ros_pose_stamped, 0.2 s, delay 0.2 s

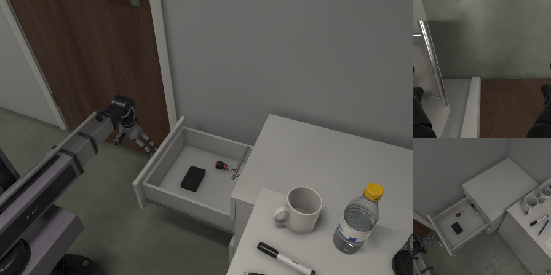R 75 639 406, 0 0 -100, -100 0 0, 126, tips 18 -93 134, 18 93 134, -18 91 135, -18 -93 134. Camera 811 -127 1485, -31 63 -71, 91 41 -4
pose: {position: {x: 0.0755, y: 0.6389, z: 0.4062}, orientation: {x: -0.707, y: 0.707, z: -0.001, w: 0.002}}
gripper: {position: 0.1261}
thumb: {thumb_x: 0.0184, thumb_y: -0.0928, thumb_z: 0.1339}
index: {index_x: 0.0184, index_y: 0.0931, index_z: 0.1340}
middle: {middle_x: -0.0184, middle_y: 0.0914, middle_z: 0.1347}
ring: {ring_x: -0.0184, ring_y: -0.0930, ring_z: 0.1344}

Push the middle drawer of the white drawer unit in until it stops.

pose: {position: {x: 0.0969, y: 0.6389, z: 0.4062}, orientation: {x: -0.707, y: 0.707, z: -0.001, w: 0.002}}
thumb: {thumb_x: 0.0184, thumb_y: -0.0929, thumb_z: 0.1335}
index: {index_x: 0.0184, index_y: 0.0926, index_z: 0.1339}
middle: {middle_x: -0.0184, middle_y: 0.0927, middle_z: 0.1337}
ring: {ring_x: -0.0184, ring_y: -0.0930, ring_z: 0.1340}
